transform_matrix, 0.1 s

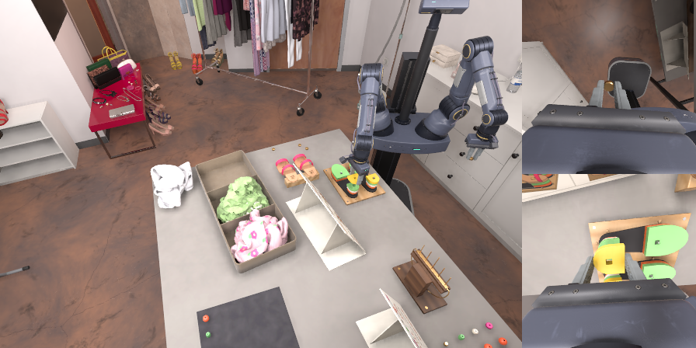R 497 -278 134, 0 -1 -100, -87 -49 0, 55. L 352 247 205, 0 0 -100, -2 -100 0, 18. Base. Camera 1583 -456 1241, -68 -19 -71, -20 98 -7
right matrix: 0.491 -0.871 -0.001 0.497 -0.871 -0.491 -0.005 -0.278 0.004 0.004 -1.000 0.134; gripper: 0.055
left matrix: 1.000 -0.020 -0.001 0.352 -0.020 -1.000 0.000 0.247 -0.001 0.000 -1.000 0.205; gripper: 0.018
base: 0.000 0.000 0.000

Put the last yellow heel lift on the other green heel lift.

right matrix: 0.491 -0.871 -0.002 0.497 -0.871 -0.491 0.003 -0.277 -0.004 0.000 -1.000 0.128; gripper: 0.046
left matrix: 1.000 -0.020 -0.002 0.352 -0.020 -1.000 -0.001 0.247 -0.002 0.001 -1.000 0.205; gripper: 0.000
